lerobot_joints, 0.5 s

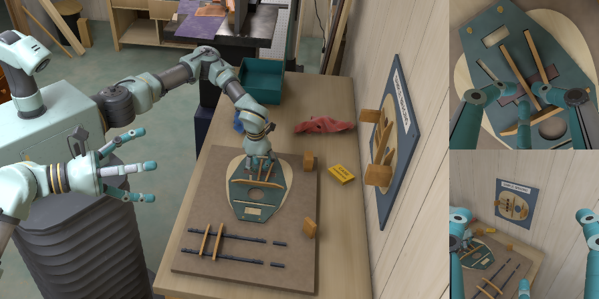R joints 82 28 -49 139 -150 72 -37, 408 69 460, 46 88 -7, 82 -46 -33, 142, tips 0 -82 147, 71 41 147, -71 41 147. L joints 90 97 -102 114 -134 98 23, 297 572 62, 1 16 -99, 83 55 10, 23, tips 0 20 147, 17 -10 147, -17 -10 146. Torso joints 393. Base. Camera 962 -255 1033, -54 54 -65, 71 71 0
{"right_j1.pos": 82.1, "right_j2.pos": 27.6, "right_j3.pos": -48.5, "right_j4.pos": 139.2, "right_j5.pos": -150.3, "right_j6.pos": 71.8, "right_j7.pos": -37.3, "right_grip.pos": 100, "right_thumb_x.pos": 0.0, "right_thumb_y.pos": -81.8, "right_thumb_z.pos": 146.7, "right_index_x.pos": 70.7, "right_index_y.pos": 40.8, "right_index_z.pos": 146.7, "right_middle_x.pos": -70.7, "right_middle_y.pos": 40.8, "right_middle_z.pos": 146.7, "left_j1.pos": 90.5, "left_j2.pos": 97.4, "left_j3.pos": -102.1, "left_j4.pos": 114.0, "left_j5.pos": -134.1, "left_j6.pos": 98.1, "left_j7.pos": 22.9, "left_grip.pos": 16, "left_thumb_x.pos": 0.0, "left_thumb_y.pos": 19.9, "left_thumb_z.pos": 146.6, "left_index_x.pos": 16.9, "left_index_y.pos": -10.1, "left_index_z.pos": 146.8, "left_middle_x.pos": -16.5, "left_middle_y.pos": -9.5, "left_middle_z.pos": 146.4, "t1.pos": 393.1, "forward.pos": 0.0, "left.pos": 0.0, "turn_left.pos": 0.0}

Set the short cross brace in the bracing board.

{"right_j1.pos": 82.1, "right_j2.pos": 27.6, "right_j3.pos": -48.5, "right_j4.pos": 139.2, "right_j5.pos": -150.3, "right_j6.pos": 71.7, "right_j7.pos": -37.3, "right_grip.pos": 100, "right_thumb_x.pos": 0.0, "right_thumb_y.pos": -81.8, "right_thumb_z.pos": 146.7, "right_index_x.pos": 70.7, "right_index_y.pos": 40.8, "right_index_z.pos": 146.8, "right_middle_x.pos": -70.7, "right_middle_y.pos": 40.8, "right_middle_z.pos": 146.8, "left_j1.pos": 90.6, "left_j2.pos": 91.7, "left_j3.pos": -99.7, "left_j4.pos": 120.1, "left_j5.pos": -133.9, "left_j6.pos": 103.0, "left_j7.pos": 31.6, "left_grip.pos": 25, "left_thumb_x.pos": 0.0, "left_thumb_y.pos": 25.8, "left_thumb_z.pos": 146.6, "left_index_x.pos": 22.8, "left_index_y.pos": -13.0, "left_index_z.pos": 146.8, "left_middle_x.pos": -22.4, "left_middle_y.pos": -13.4, "left_middle_z.pos": 146.4, "t1.pos": 393.1, "forward.pos": 0.0, "left.pos": 0.0, "turn_left.pos": 0.0}
